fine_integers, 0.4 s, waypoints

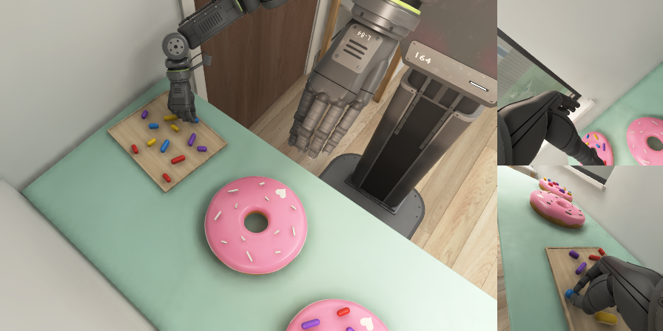R 386 -510 827, -10 16 -98, 85 53 0, 0, tips 13 30 103, 14 46 105, 5 37 57, -8 34 51, -17 33 46. L 515 -90 1325, 0 0 -100, -100 0 0, 81, tips 13 10 103, 18 -89 104, 3 -90 105, -11 -90 102, -24 -88 86. Base. Camera 783 14 1683, -38 -31 -87, -63 77 1
38611,-50984,82704,-14394,-26024,-1394,0,1258,3042,10323,1405,4567,10457,513,3709,5720,-799,3371,5108,-1727,3280,4649,51519,-8975,132457,22219,-22203,-45,8060,1263,1033,10330,1774,-8904,10425,333,-8954,10525,-1054,-9010,10210,-2365,-8788,8574,0,0,0

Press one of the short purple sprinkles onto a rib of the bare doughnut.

41455,-47356,89204,-14939,-25720,-1425,80,1288,3543,10161,1539,3837,10185,515,3709,5563,-883,3454,5018,-1735,3382,4540,51523,-9000,132438,22225,-22193,-22,8060,1263,1033,10330,1774,-8904,10425,333,-8954,10524,-1054,-9010,10210,-2365,-8788,8574,-23,-17,0
